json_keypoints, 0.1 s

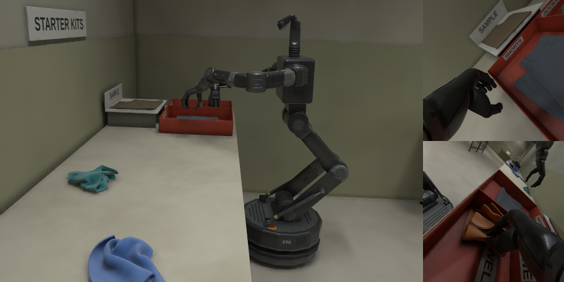R 439 -295 47, 0 16 -99, 1 99 16, 0, tips 14 36 124, 23 50 126, 8 52 127, -13 48 122, -28 49 109. L 576 171 161, 8 -3 -100, -94 32 -8, 40, tips 15 -19 124, 21 -74 125, 4 -74 125, -13 -75 122, -27 -77 109. Base. Camera 454 2243 602, 0 -96 -29, -100 -1 4
{"right": {"points": [438.5, -314.4, 165.3, 438.7, -304.9, 45.2, 438.9, -285.1, 48.5], "thumb": [14.2, 36.4, 123.7], "index": [23.1, 50.0, 125.6], "middle": [8.4, 51.9, 126.8], "ring": [-12.7, 47.6, 122.0], "little": [-28.0, 49.0, 109.4]}, "left": {"points": [566.8, 174.1, 280.8, 548.0, 180.3, 158.7, 604.6, 161.2, 163.7], "thumb": [15.1, -19.2, 124.4], "index": [20.9, -74.0, 125.3], "middle": [4.0, -74.5, 125.3], "ring": [-12.6, -74.6, 121.9], "little": [-27.3, -77.0, 109.3]}, "base": [0.0, 0.0, 0.000]}

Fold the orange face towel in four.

{"right": {"points": [438.6, -325.1, 165.5, 438.8, -318.8, 45.2, 439.0, -299.0, 47.9], "thumb": [18.8, 68.7, 108.0], "index": [18.6, 29.3, 115.3], "middle": [5.3, 38.9, 119.9], "ring": [-12.6, 48.2, 121.8], "little": [-27.9, 49.2, 109.3]}, "left": {"points": [566.6, 174.3, 280.9, 547.8, 180.3, 158.7, 604.6, 161.2, 163.8], "thumb": [15.0, -19.3, 124.4], "index": [20.9, -73.9, 125.3], "middle": [4.2, -75.4, 125.7], "ring": [-12.6, -74.4, 121.1], "little": [-27.7, -77.4, 108.9]}}
